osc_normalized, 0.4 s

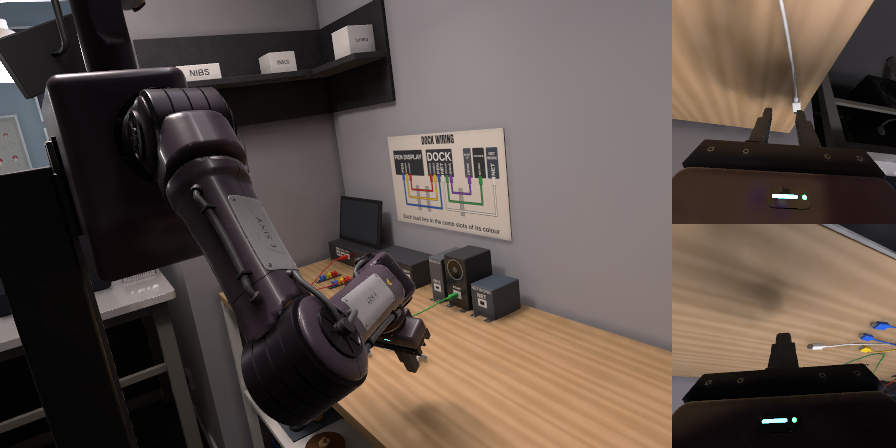R 412 -170 89, 42 13 -90, -30 95 0, 0. L 416 656 63, -3 50 -87, -100 -5 0, 34. Base. Camera -87 -779 554, 52 83 -22, 82 -55 -15

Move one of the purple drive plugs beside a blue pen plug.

[-0.002, 0.006, 0.002, 0.000, 0.000, 0.000, 1.00, 0.398, -0.470, -0.006, -0.120, 0.011, -0.411, 0.39, 0.000, 0.000, 0.000]
